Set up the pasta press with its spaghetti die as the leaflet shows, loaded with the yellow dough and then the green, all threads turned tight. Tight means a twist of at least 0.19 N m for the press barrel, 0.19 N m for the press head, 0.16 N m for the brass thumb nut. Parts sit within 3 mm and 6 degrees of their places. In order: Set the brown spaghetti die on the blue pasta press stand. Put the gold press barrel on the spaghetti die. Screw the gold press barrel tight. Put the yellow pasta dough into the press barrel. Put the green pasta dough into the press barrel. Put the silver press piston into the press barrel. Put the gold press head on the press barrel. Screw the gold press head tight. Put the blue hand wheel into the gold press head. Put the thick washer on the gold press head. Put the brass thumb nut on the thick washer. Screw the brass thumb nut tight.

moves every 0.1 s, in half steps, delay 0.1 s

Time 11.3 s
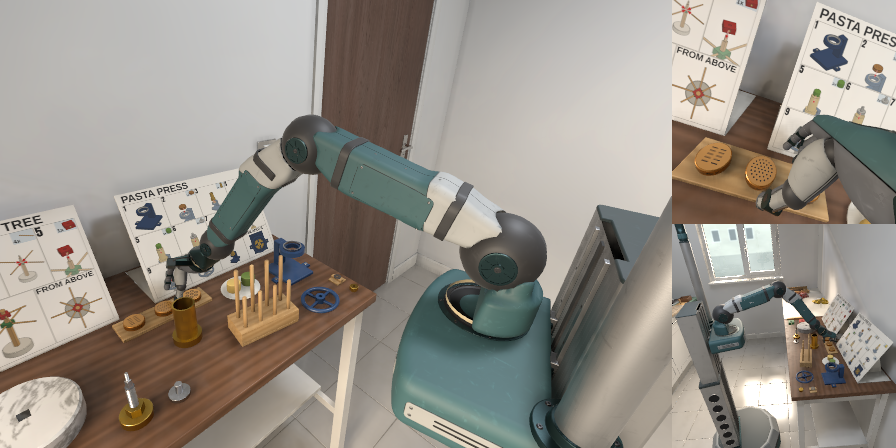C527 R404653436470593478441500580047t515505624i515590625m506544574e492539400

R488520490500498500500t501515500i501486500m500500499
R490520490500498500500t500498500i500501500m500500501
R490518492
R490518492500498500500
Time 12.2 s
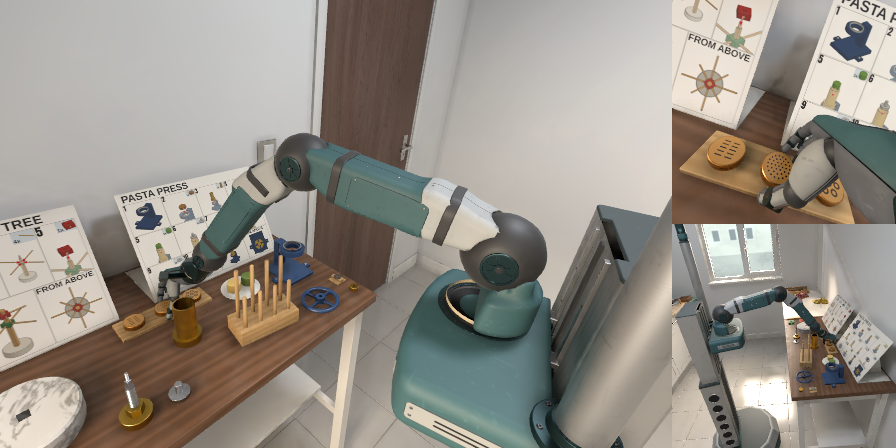C527 R401660433471593477439500579041t515508625i515585626m506544574e489546399

hold
Rt500504500i500496500
Rt500503500i500495500
Rt500503500i500495500
Rt500503500i500495500
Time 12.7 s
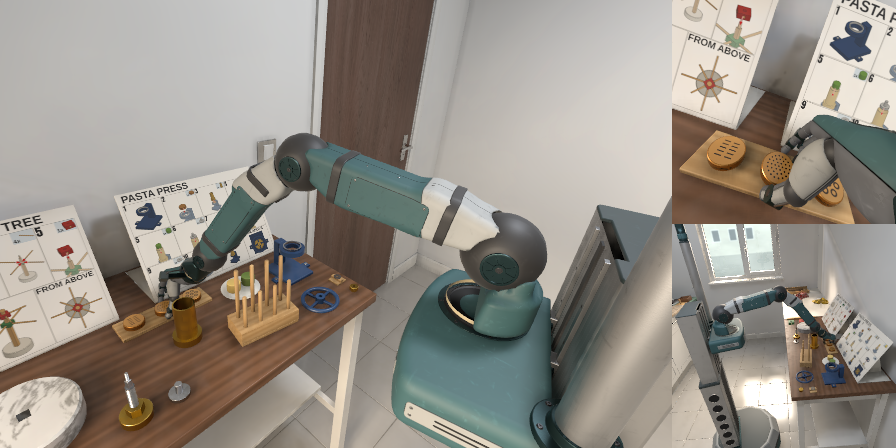C527 R401660433471593477439500579034t515512625i515580626m506544574e489546399

Rt500504500i500495500
Rt500499500i500494500
Rt500501500i500497500
Rt500506499i500494499m500500498
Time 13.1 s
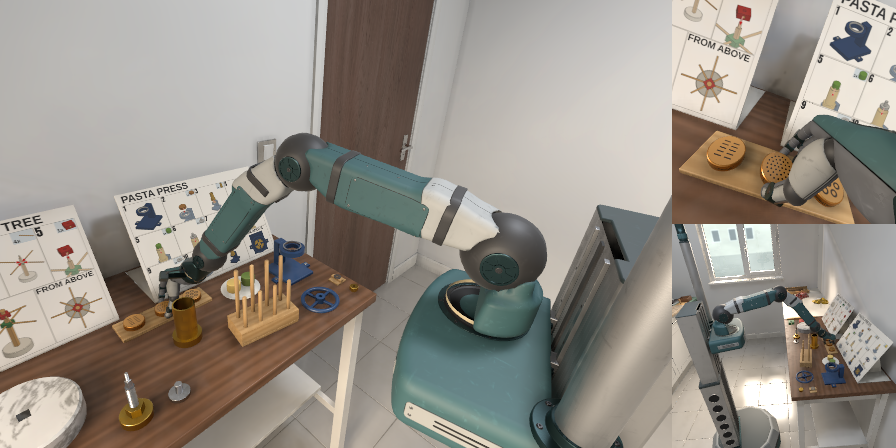C527 R401660433471593477439500579029t515515625i515574626m506544574e489546399

Rt501513498i501490498m500500497
Rt501513498i501488497m500500497
Rt501515498i502486497m500500497
Rm500500497
Rm500500497
Ri501486497m500500497
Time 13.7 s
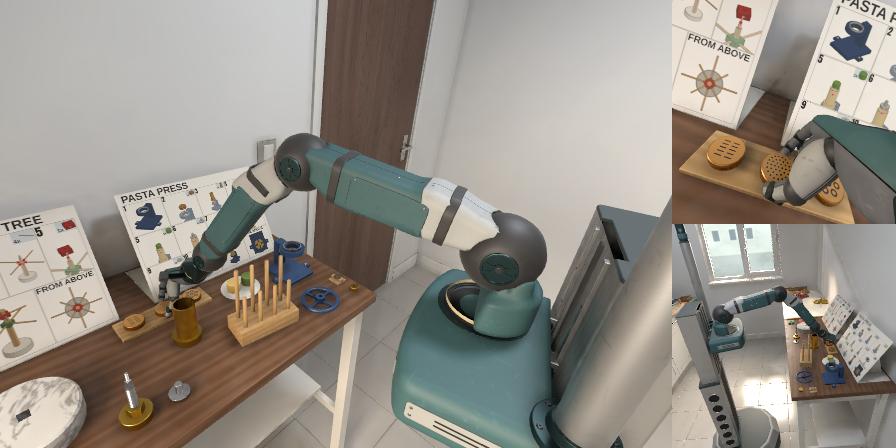C527 R401660433471593477439500579026t515517624i516573625m506544570e489546399

hold
R502488502m500500497
R505466503
R520448516500504502500m500500497
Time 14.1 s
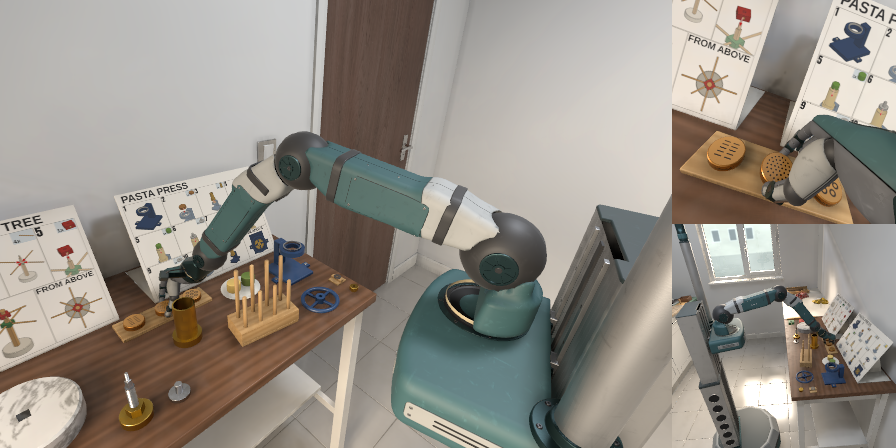C527 R401658433471593477439500579026t515517624i515573625m506544566e489546399

R546442533500508502500
R568446547500512500500
R580450556498514498500m500501499
R587454559498516498500
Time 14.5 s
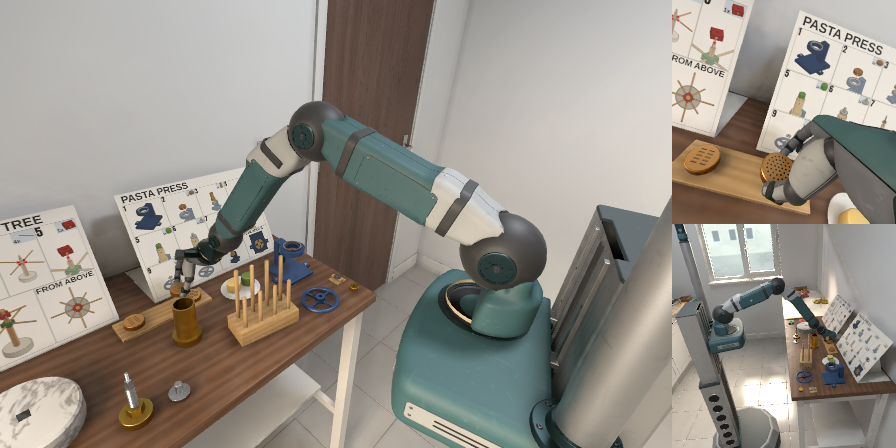C527 R411647441469593479444500583026t515517624i515573625m506544564e495533401

R589456560500518498500
R591460562500518500500
R592464564500518500500
R594466563500518498500
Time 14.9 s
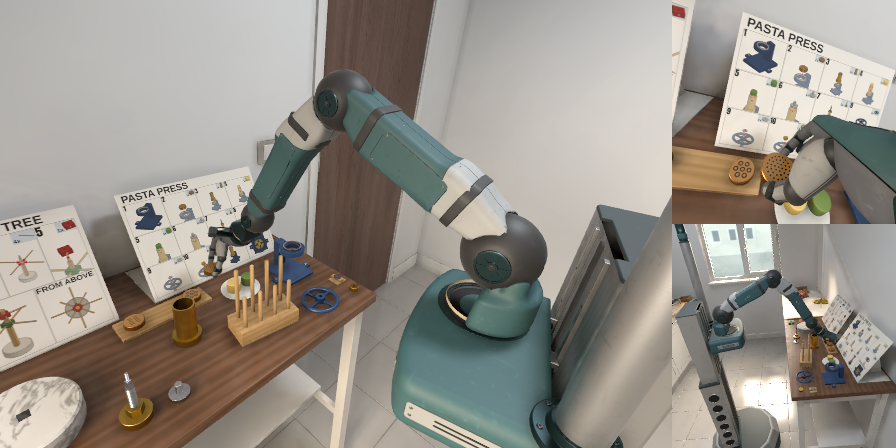C527 R430638453466592483455500590027t515517624i515573625m506545563e504521406

R594468565500518498500
R594472565500520500500
R593474568500520500500
R593474568500520500500
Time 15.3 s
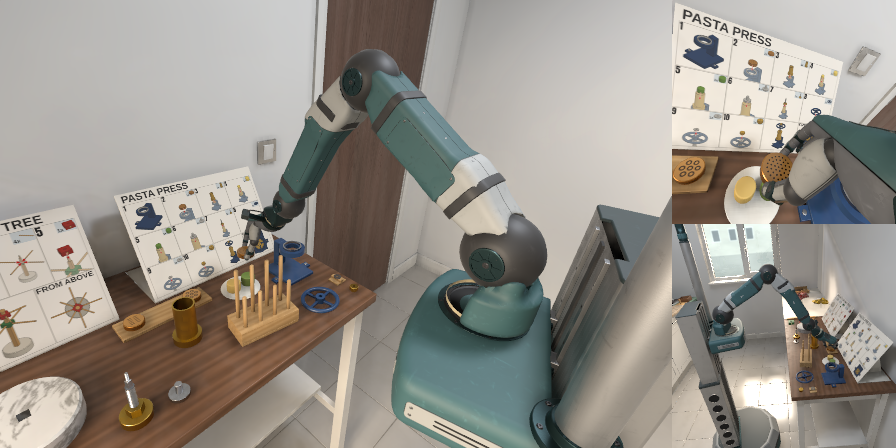C527 R449632467464592488469500595027t515517624i515573625m506545563e515513411

R595474569500520498500
R590474566500520500500
R583476560500518500500
R568482551500514498500
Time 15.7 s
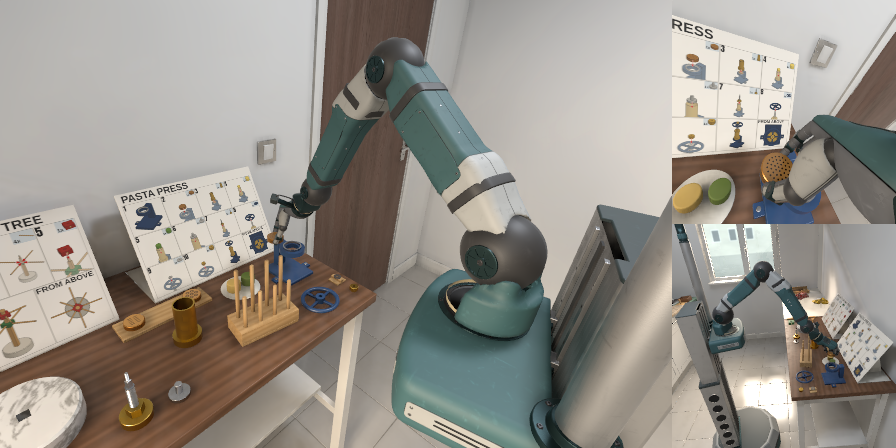C527 R467627480462592493483500599027t515517624i515573625m506545563e525508415

R551486538500510498500
R532490524500508500500
R517494513
hold
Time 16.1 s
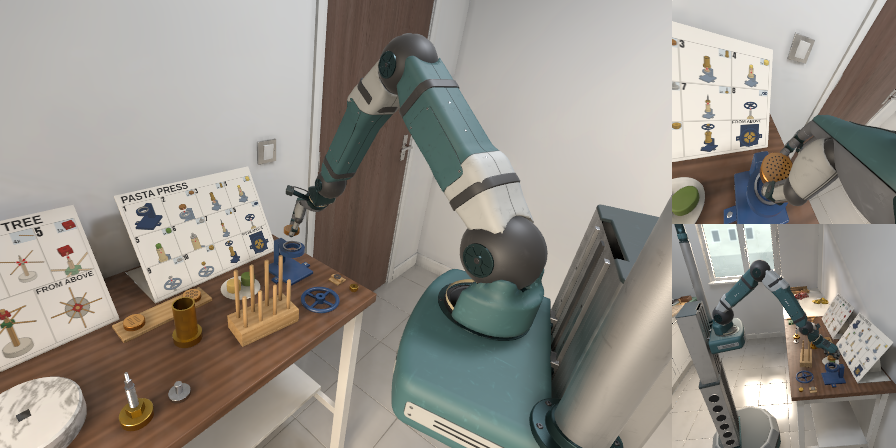C527 R477624487462593496490501600027t515517624i515573625m506545563e530506417

hold
hold
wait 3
R500516500
R500530502
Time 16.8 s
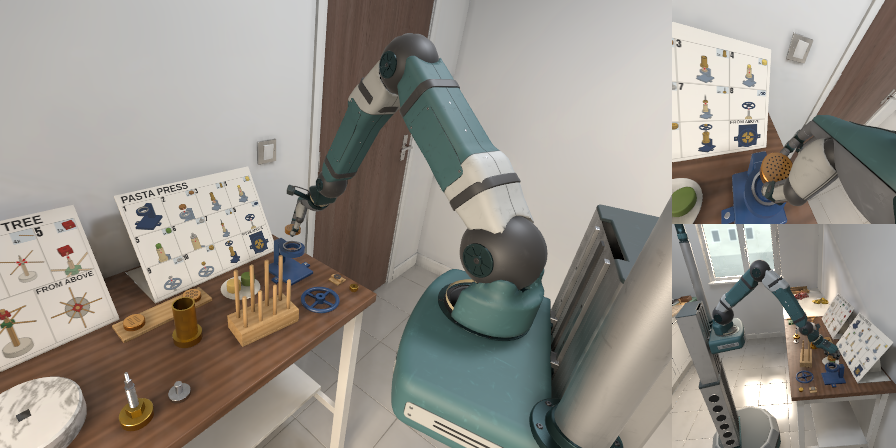C527 R477624487463593496490500600027t515517624i515573625m506545563e531506417

R500540502
R500540500
R502534500
R502528500
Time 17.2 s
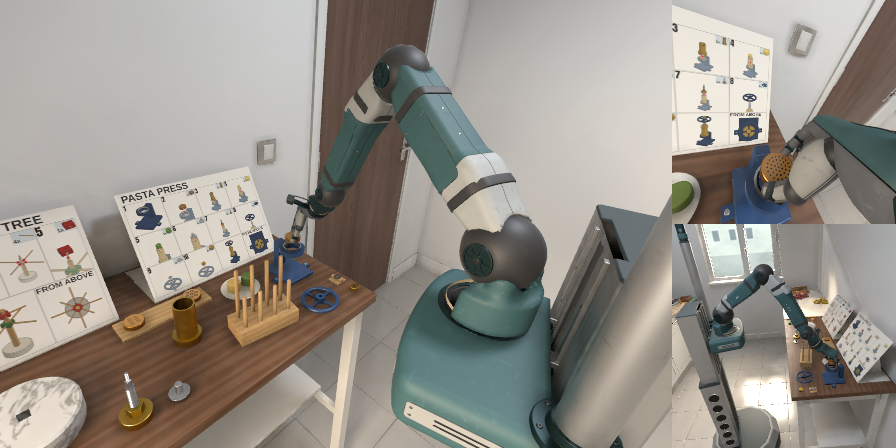C527 R477632488463593496490500600027t515517624i515573625m506545563e529511420

R502520500
R500514500
R500506500
hold
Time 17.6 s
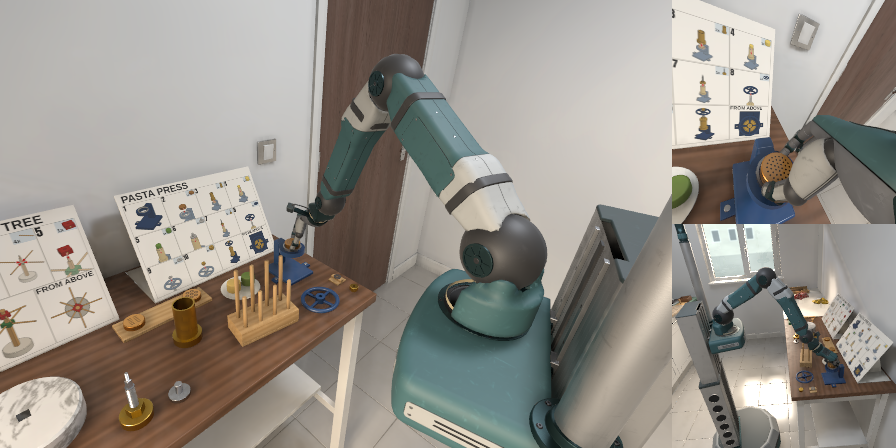C527 R477637488463593496490500600027t515517624i515573625m506545563e527514422

hold
Rt500511498i501490498
Rt500504500i500497500
Rt500499500i500501500
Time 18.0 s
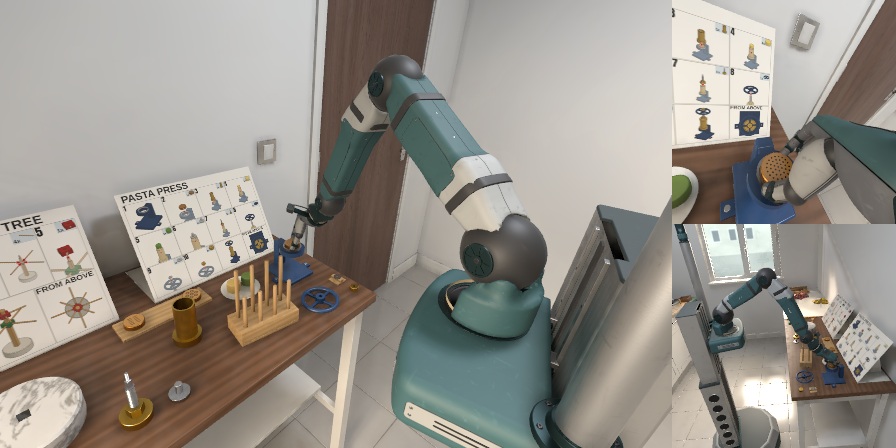C527 R477637488463593496490500600027t515517624i515573625m506545563e527515422

Rt500497500i500503500
R500502500t500495500i500505500
Rt500491500i500511500m500499505
Rt500495500i500512500m500498507
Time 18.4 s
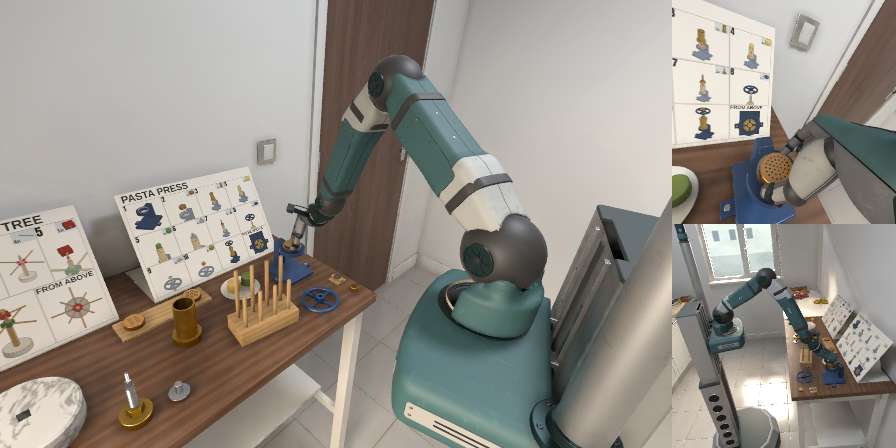C527 R477637488463593496490500600032t515514624i515576625m506545563e527515423

Rt500498500i500506500m500498507
Rt500501500i500501500m500500506
Ri500498500m500501504
Rm500501503
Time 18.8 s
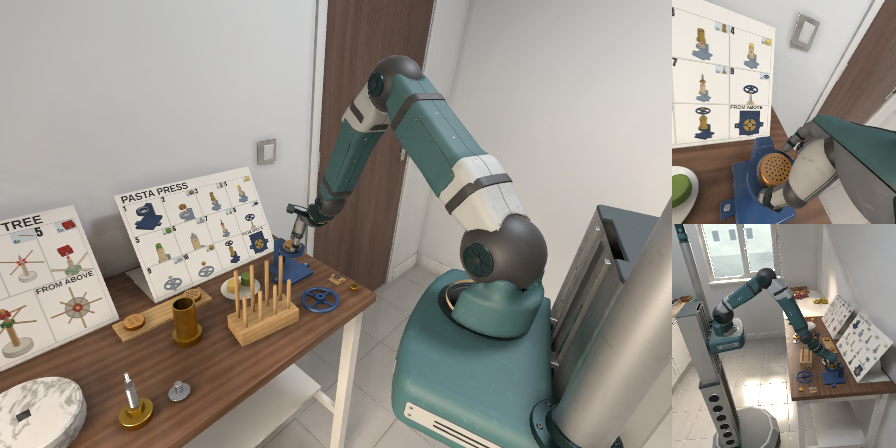C527 R477637488463593496490500600040t515509625i515586625m506543571e527515423

hold
hold
R497478497t500498500i500502500
R489456488502498502500
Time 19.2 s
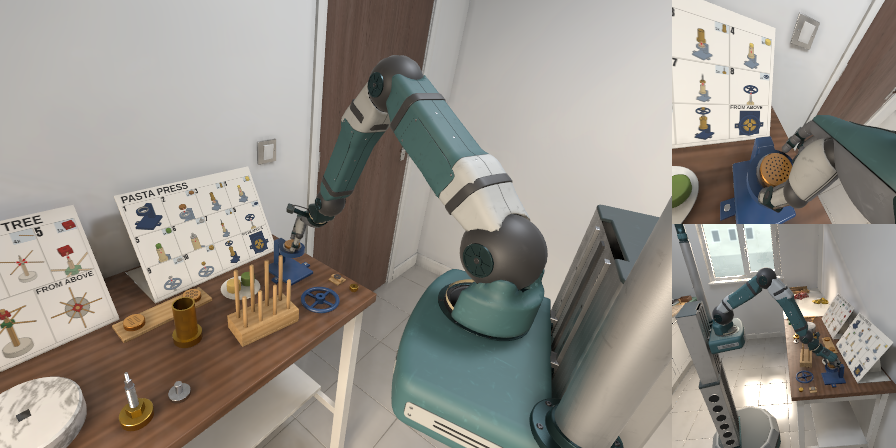C527 R477637488463593496490500600040t515509625i515584625m506544574e527515423

R465454463503494505500
R441468437502492510500
R428478426500490510500
R427480420498490511500
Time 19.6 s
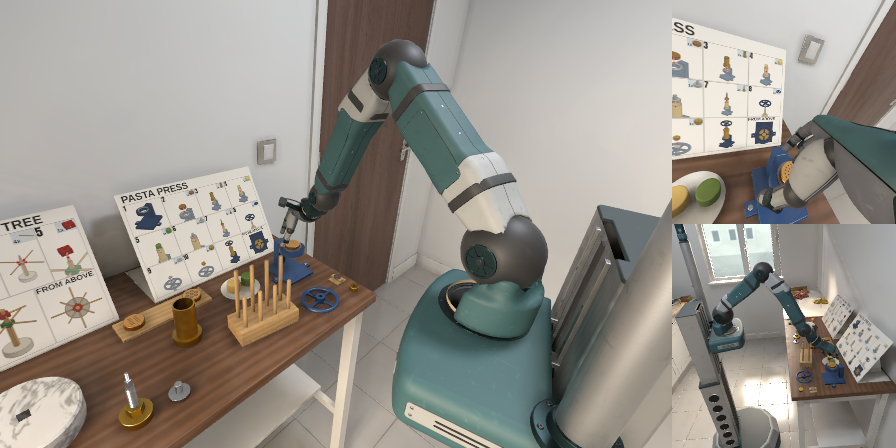C527 R468629479458591496486498599042t515508625i515586625m506544574e526509417

R428478415496490511500
R426476414496490511500
R426480414494488510500
R426486414493488508500
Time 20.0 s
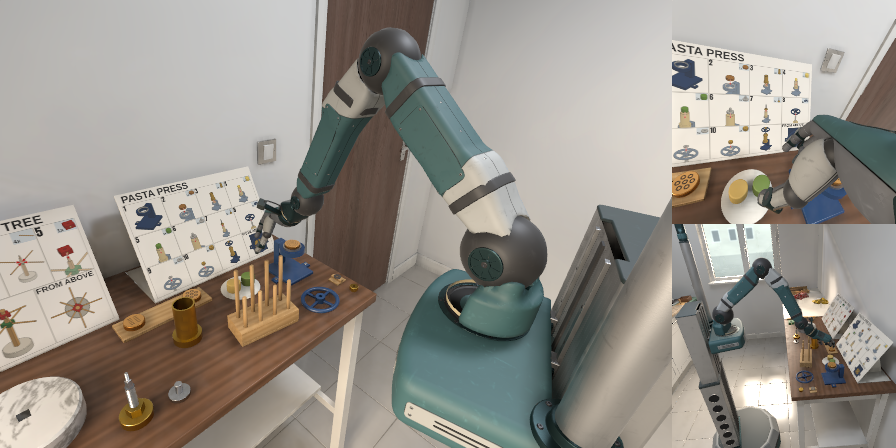C527 R454624462452587490478499598042t515508625i515586625m506544574e521505408

R429492411493486508500
R432500406493486508500
R446512401494488510500
R461524398497488513500
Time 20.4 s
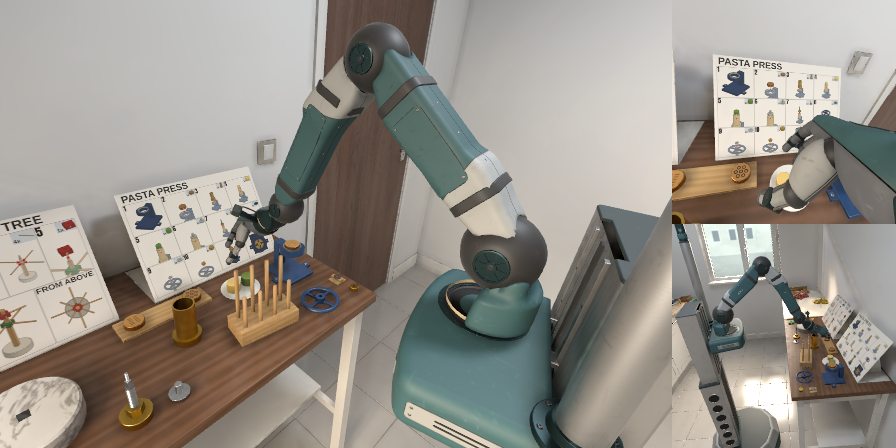C527 R439623443449584482470502595042t515508625i515586625m506544574e515504400

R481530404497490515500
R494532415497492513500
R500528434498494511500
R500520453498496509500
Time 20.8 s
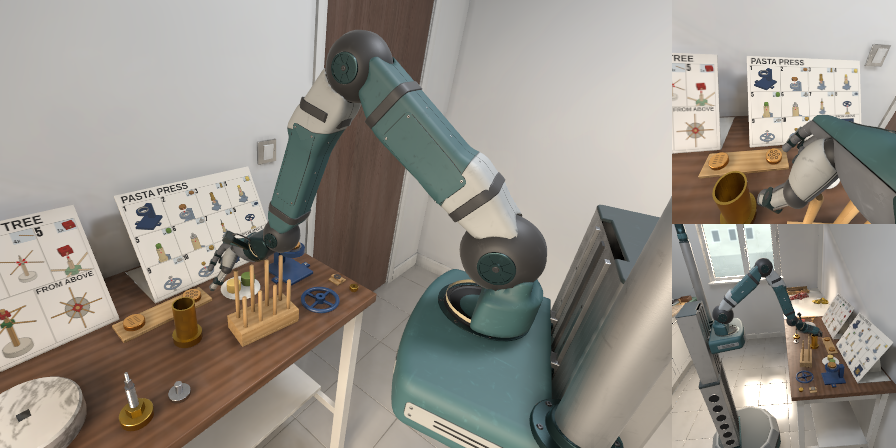C527 R436629425443579477463500593042t515508625i515586625m506544574e509507395

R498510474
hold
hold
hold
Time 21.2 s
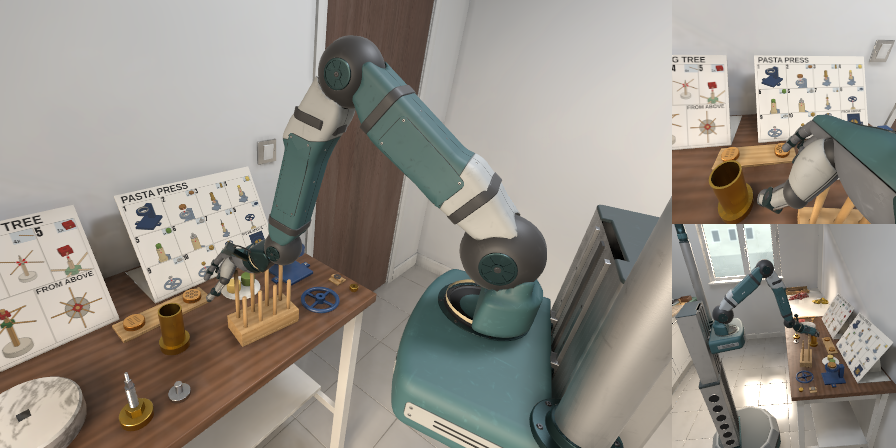C527 R436631420441577476462500593042t515508625i515586625m506544574e506509394

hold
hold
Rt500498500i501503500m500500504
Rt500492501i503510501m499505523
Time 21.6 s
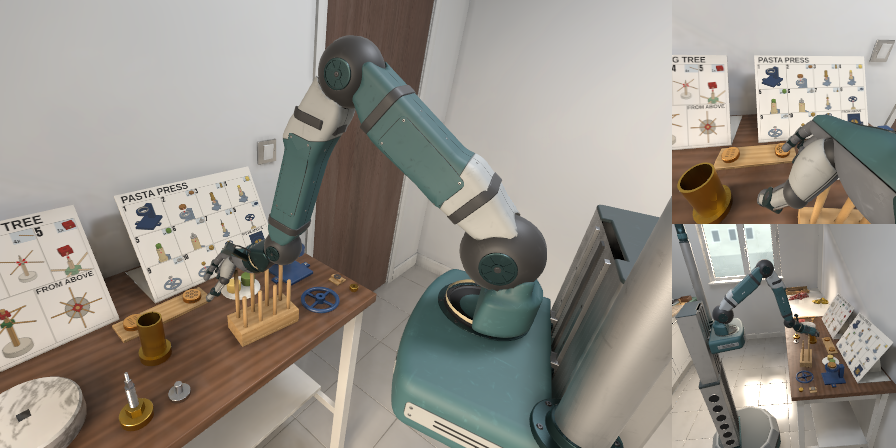C527 R436631420441577476462500593042t515508625i515586625m506543574e506509394

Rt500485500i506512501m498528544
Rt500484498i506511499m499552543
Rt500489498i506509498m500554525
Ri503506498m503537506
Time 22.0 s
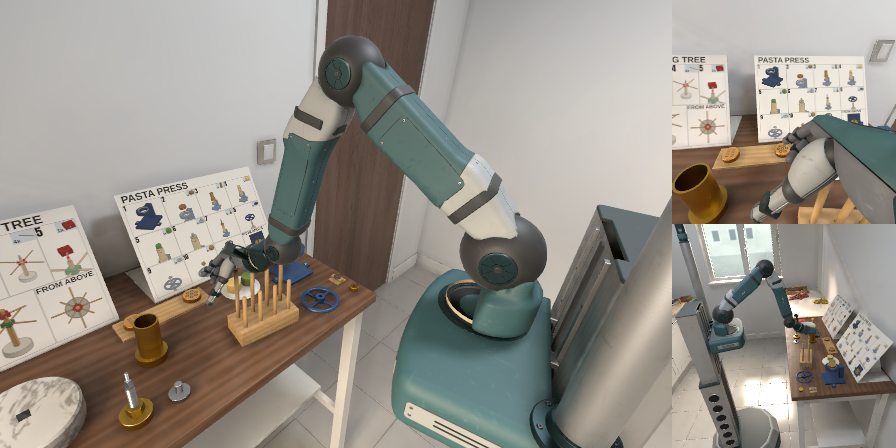C527 R436631420441577476462500593083t515492624i521600626m504581623e506509394

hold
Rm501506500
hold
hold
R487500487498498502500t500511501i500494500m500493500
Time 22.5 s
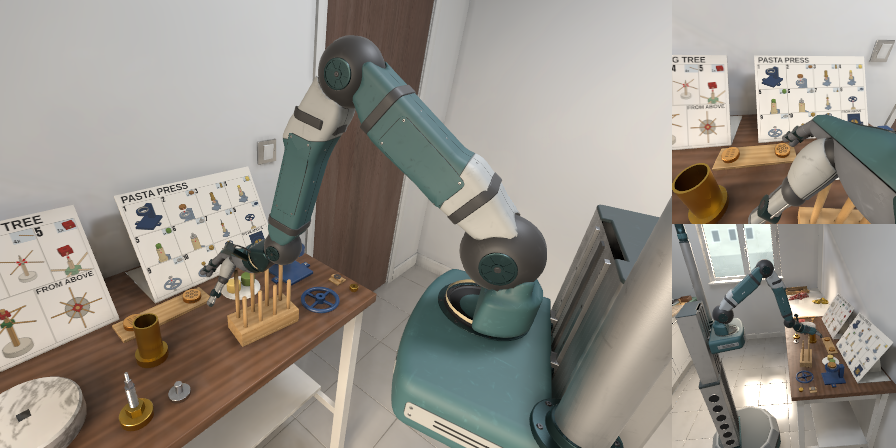C527 R436631420441577476462500593096t515488623i523603625m506607625e506509394

R469500472499496504500t500516501i500489500m500488500
R454506459498494509500t500514501i500489500m500489500
R447514452496494511500t500505500i501496500m500488500
R444520451495494513500t500503500i501496500m500495500
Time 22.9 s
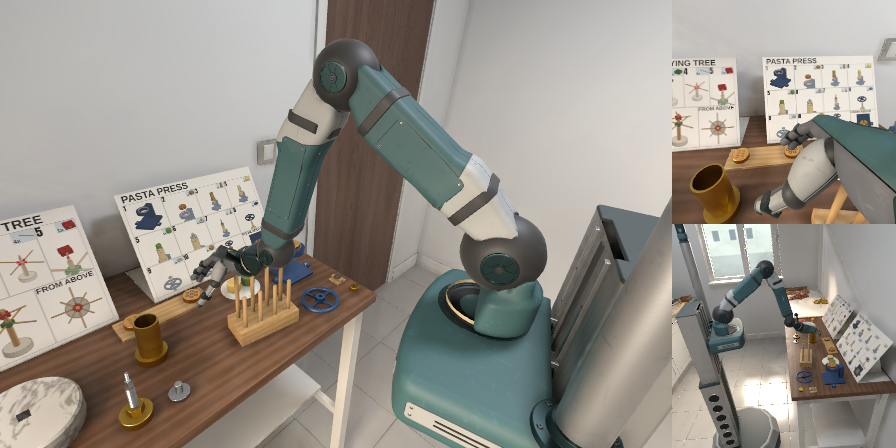C527 R430631415439575473460500592077t515502624i523592626m506596625e503511391

R444522451493494516500m500495500
R444524451493494514500t500505500i500499500m500500499
R447524454494494511500t500501500m500500499
R455528465495496507500i500499500m500499500
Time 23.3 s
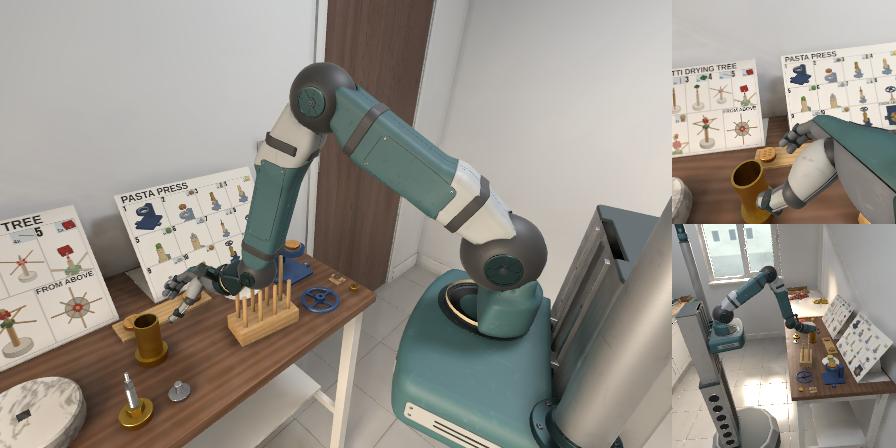C527 R418635405433567468456499590068t515506624i524589626m506589625e495519387

R466532477497496505500
R476528485t500499500
R484522491500498500500
R493512495
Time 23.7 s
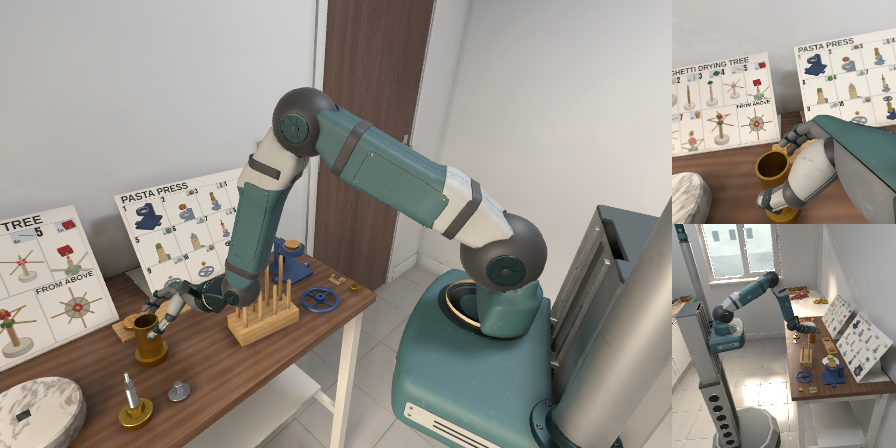C527 R410641399432564464453500588067t515506624i524588626m506588625e490527385

hold
hold
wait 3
Rt500505500i500496500m500495500
hold
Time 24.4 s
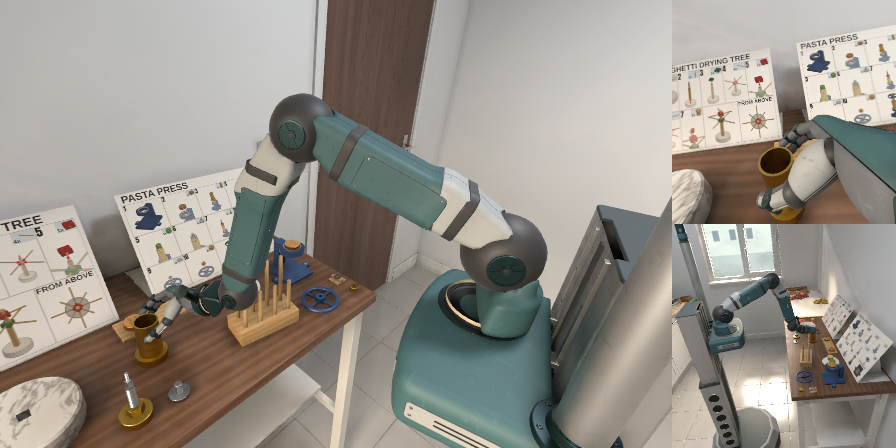C527 R409643398432564464453500588067t515506624i524588626m506588625e489529385

Ri500495500m500495500
Rt500504500i500495500m500495500
Rt500504500i500495500m500495500
Rt500504500i500495500m500495500
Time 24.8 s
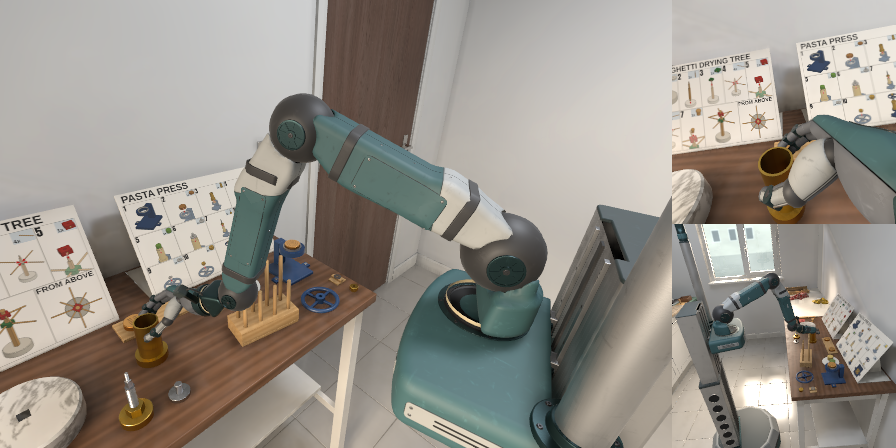C527 R409643398432564464453500588055t515512624i524582626m506581625e489529385

Rt500504500i500495500m500495500
Rt500504500i500495500m500495500
Rt500504500i500495500m500495500
Rt500499500i500499500m500501500
Rt500507499i499496499m500497499
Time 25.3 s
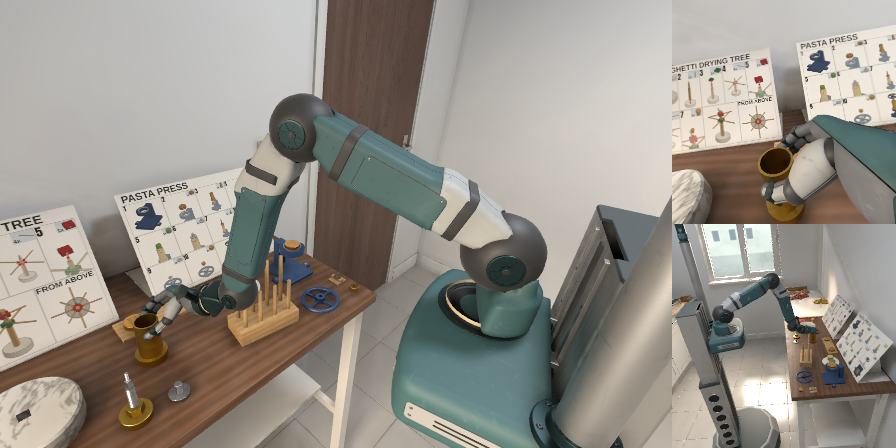C527 R409643398432564464453500588044t515517624i524576625m506576625e489529385

Rt501515498i499493499m500493498
Rt501521496i499489498m500489497
hold
Rt501521496i499488498m500488497
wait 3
R502478502
R506458509500502500500
R519444531500506502500
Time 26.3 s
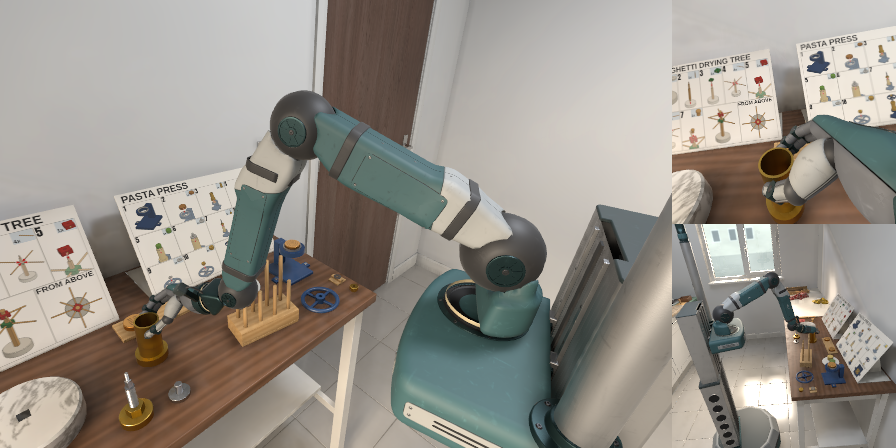C527 R409641399433564464453500588042t514517624i524574625m507575625e490528385

R538442553500512500500
R550446571500516500500t504522495
R556450580500518500500
R559456581500518500500
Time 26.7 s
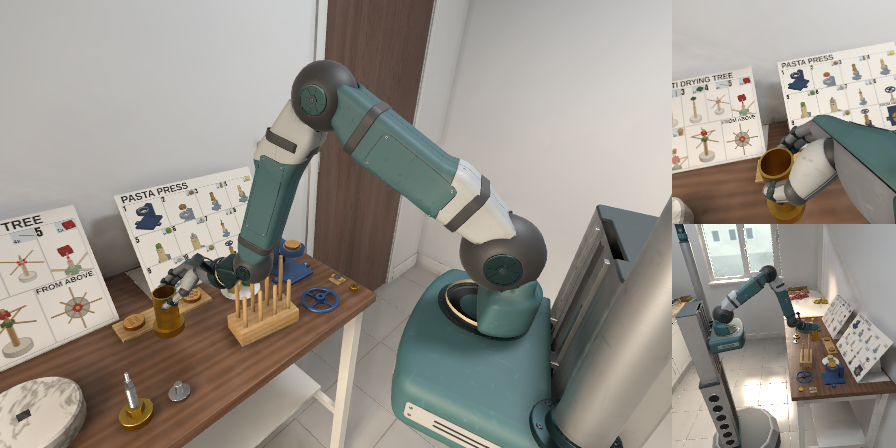C527 R418630411429564470461500592042t514517624i524574625m507575625e497518388

R561456583502518500500
R563460584502518500500
R564460586500520500500
R565464584500520500500
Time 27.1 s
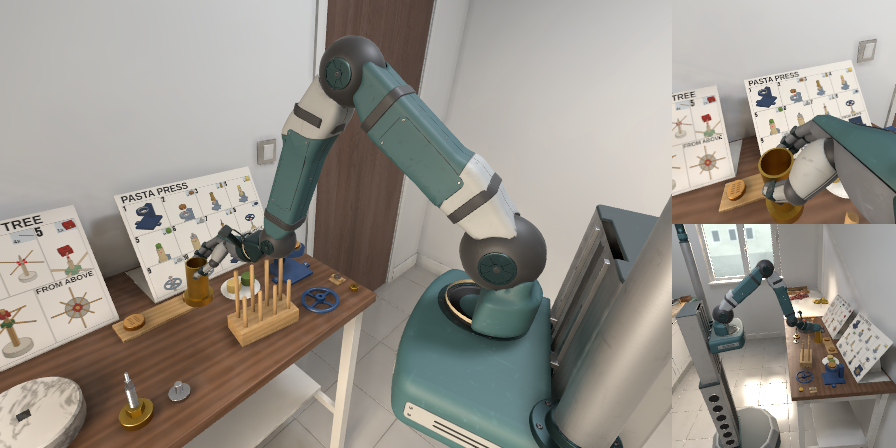C527 R430621428426565480474500596042t514517624i524574625m507575625e506509394

R567466582500520500500
R569468583500520500500
R569470583500522500500
R573476582500522500500
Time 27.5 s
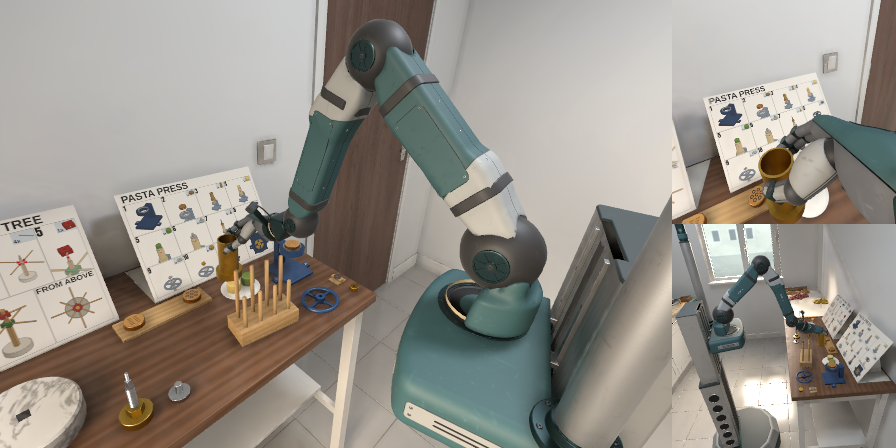C527 R444615445424564491488500599042t514517624i524574625m507575625e516503399

R573478582500522500500t505522495m499489497
R574480584500522500500
R574482584500522500500
R574484584500522500500
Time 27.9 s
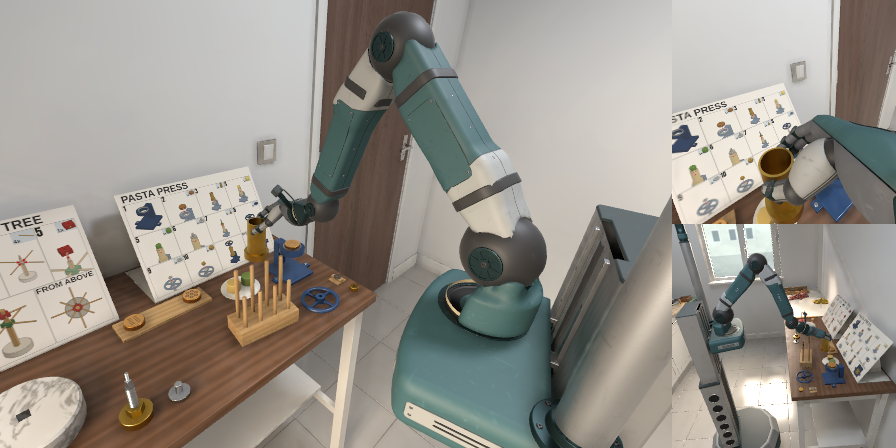C527 R459611463424564503504500600042t516517624i524574625m506575625e524500404

R572486585502520500500
R565488580502520500500
R556490570500518502500
R544492554500514502500
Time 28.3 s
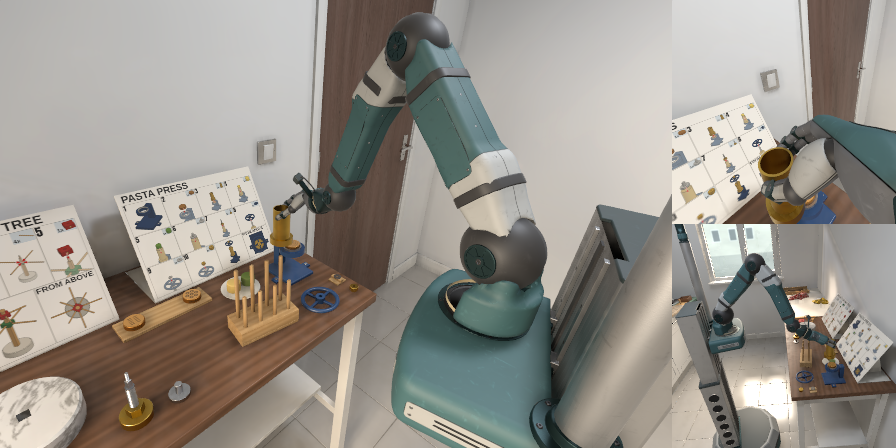C527 R472608480425564514519500598042t516517624i524574625m506575625e531499409

R533494540502510500500
R519496520t502522495
R510496506500502500500
hold
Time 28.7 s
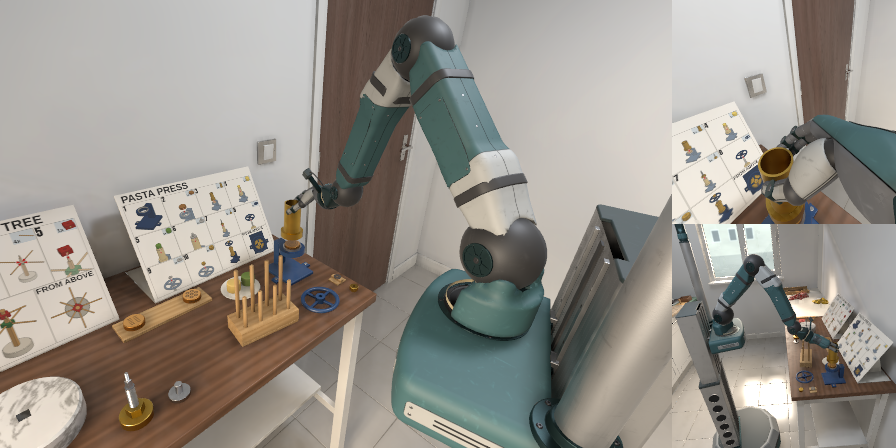C527 R477608487425564519524500597042t516517624i524574625m506575625e534500412

hold
hold
R500498500
hold
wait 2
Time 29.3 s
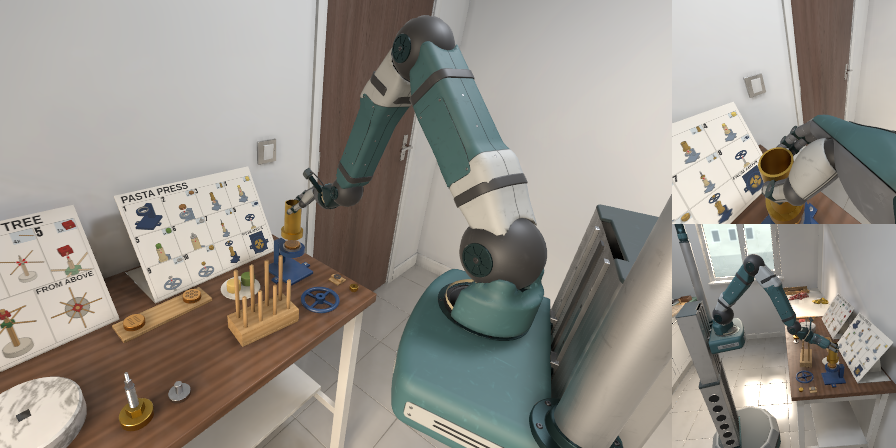C527 R478608487425564519524500597042t516517624i524574625m506575625e535500412

R500510500500500498500
R500524502499498496500
R500532502
R500530500
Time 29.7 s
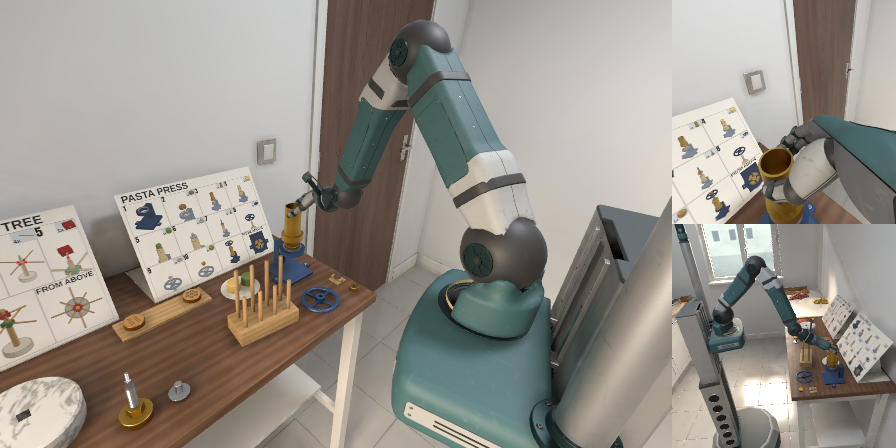C527 R478611487426565518524500597042t515517624i524574625m506575625e534501413

R502524498
R502516498
R502512500
R502508500
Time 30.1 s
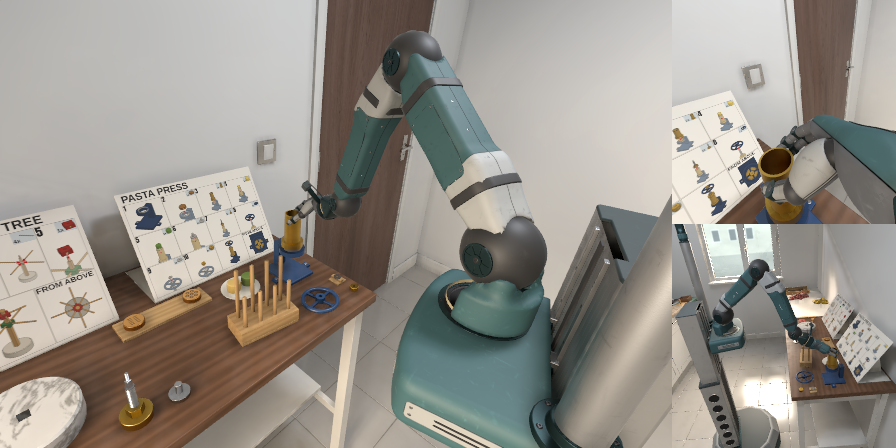C527 R478617487426565518523500597042t515517624i524574625m506575625e532505416

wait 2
R500502500t501517497i499492499m500492498
Rt500506499i500497499m500497499
Rt500499500i500501500m500501500
Rt500497500i500503500m500503500
Rt500496500i500505500m500505500
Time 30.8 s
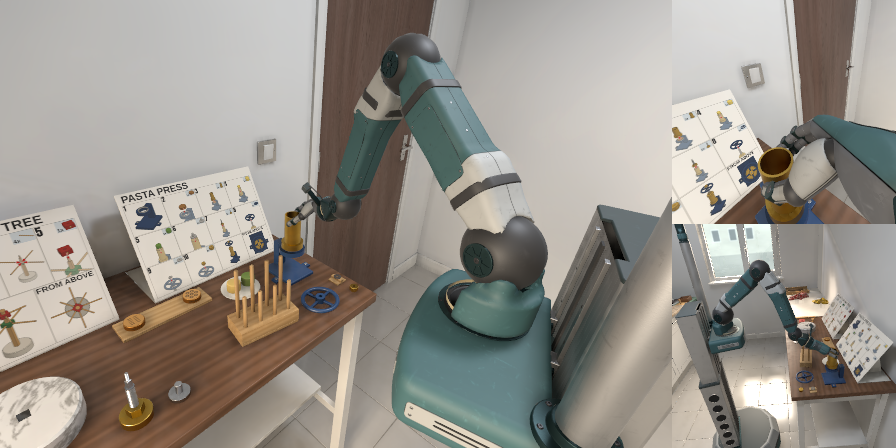C527 R478617487426565518524500597044t516516624i524575625m506575625e531506417

Rt500493500i500509500m500509500
Rt500495500i500507500m500506500
Rt500498500i499503500
hold
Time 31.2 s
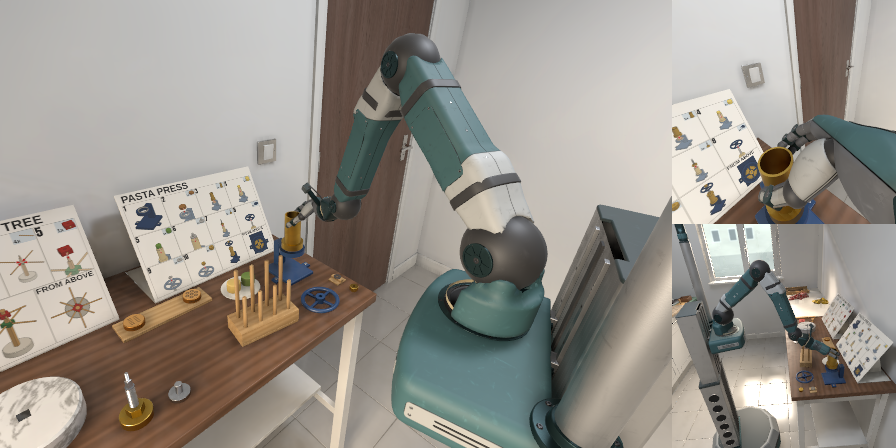C527 R478617487426565518524500597059t515509624i524583626m506583625e531506417

hold
R498498500503486477500t500492500i500508500m500508500
R495496503506470454500
R491494504509456439500
R490496502509446430500
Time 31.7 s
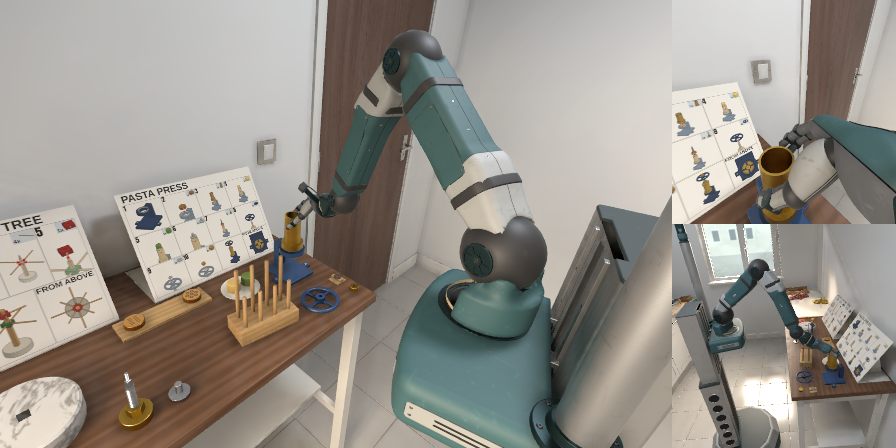C527 R477618487436576513513495599071t515504624i524590626m506589625e532504416

R490496502509438428500
R490496500507434431500
R488498501506432435500
R487500499505428438500
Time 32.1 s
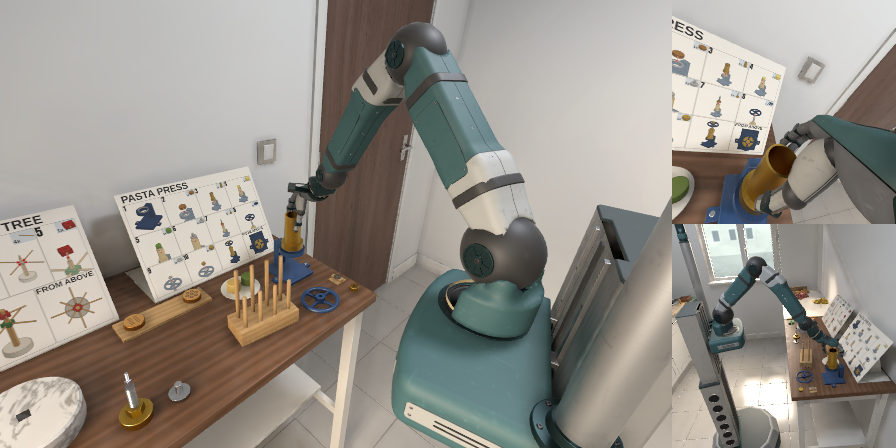C527 R477618487479598500467493594075t515501624i524591625m506591625e532502413

R489502498501424440500
R491502498500422445500
R491504496499420449500
R491504496498418453500
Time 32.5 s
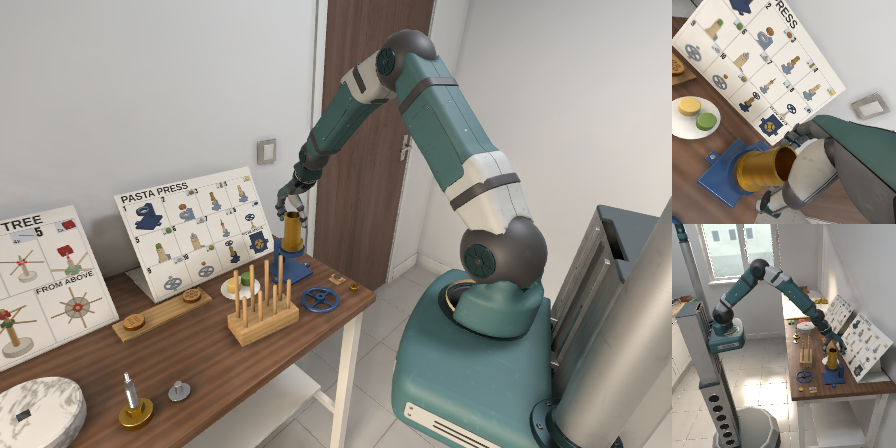C527 R477618487522598503424515563075t515501624i524591625m506591625e528506415

R495504495495416456500
R497504495493414459500
R497504495490412463500
R497504495488412466500
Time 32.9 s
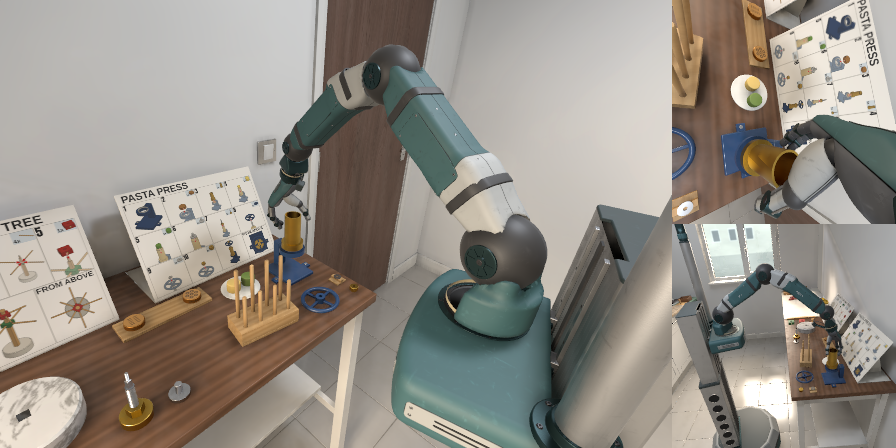C527 R476619487545586522411544510075t515501624i524591625m506591625e523512417

R499504496485414470500
R502502498484420475500
R502502498486436483500
R502502498489454488500
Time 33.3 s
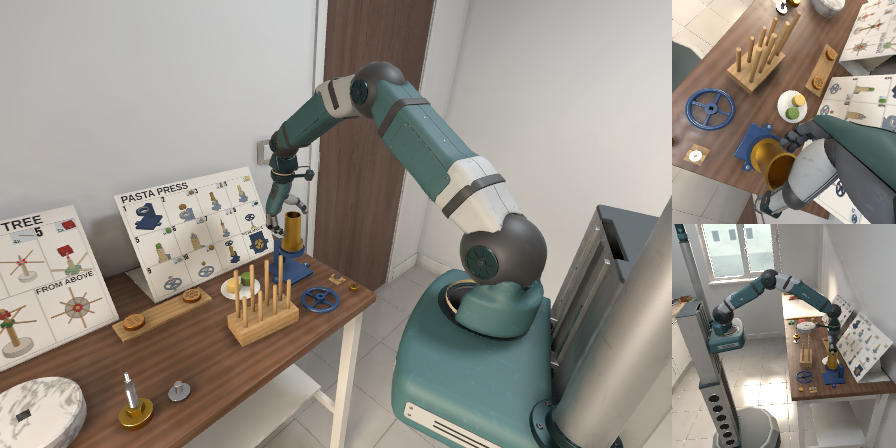C527 R476619487543580542435560454075t515501624i524591625m506591625e519518420

R502502500492474493500
hold
R502500500
hold
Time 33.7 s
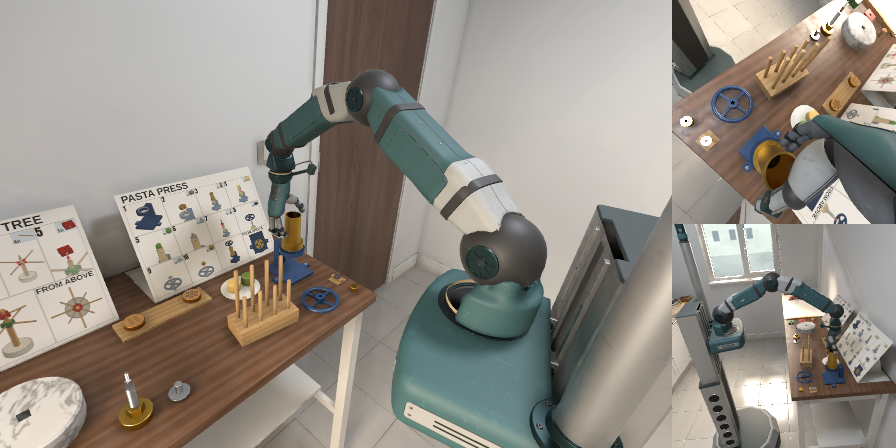C527 R476619487538580547450560438075t515501624i524591625m506591625e518521421

hold
R500500500500502500500t500505500i500495500m500495500
hold
R500498500500504500500t500505500m500495500
